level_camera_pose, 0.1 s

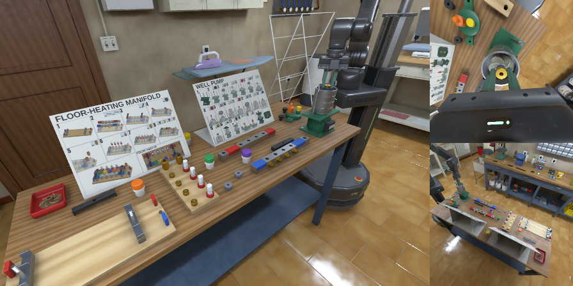R 502 284 931, 0 100 0, 94 0 -34, 24. Base. Camera 1297, -2 52 85, 100 4 0
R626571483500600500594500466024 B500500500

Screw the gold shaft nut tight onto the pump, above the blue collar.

R625571483500600500594500465000
